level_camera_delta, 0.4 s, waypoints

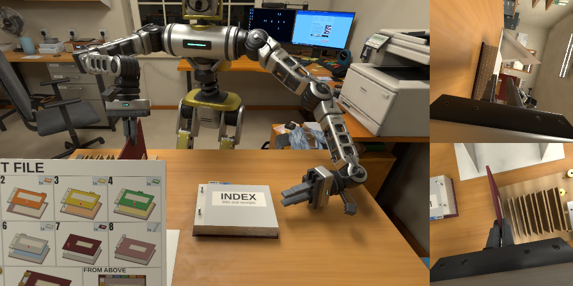R -244 370 573, 1 93 -36, -100 0 -4, 5. L 195 462 437, -95 12 -30, -12 -99 0, 20. Base. Camera 1327, 0 55 84, 100 -1 0

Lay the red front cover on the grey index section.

R500422500500500500496 L502491500500500500514
